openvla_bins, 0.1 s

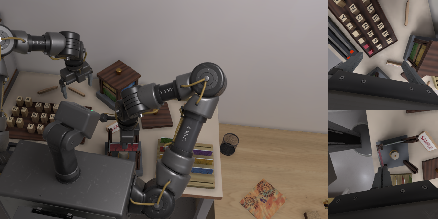R -148 131 1294, -16 65 74, -10 -76 64, 2. L -359 -86 1439, -9 65 75, 73 -47 49, 110. Base. Camera 1266, 10 -65 -76

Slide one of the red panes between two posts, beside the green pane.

127 129 129 128 128 128 0 128 128 128 128 128 128 255 128 128 128
